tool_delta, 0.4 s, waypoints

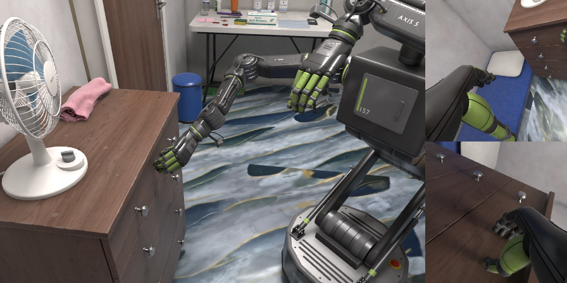R -168 662 834, -89 43 12, -2 24 -97, 49, tips 15 14 124, 21 78 125, 4 78 125, -14 77 121, -28 80 109. L 230 352 688, 0 100 0, 80 0 60, 96, tips 15 12 123, 21 -106 124, 4 -106 125, -13 -107 122, -28 -104 102. Camera 1445, 0 57 82, 100 0 0

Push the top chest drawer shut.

R503500490501500500505t498498500i500504500m500503500r501507500l500503500 L502499500500500500500
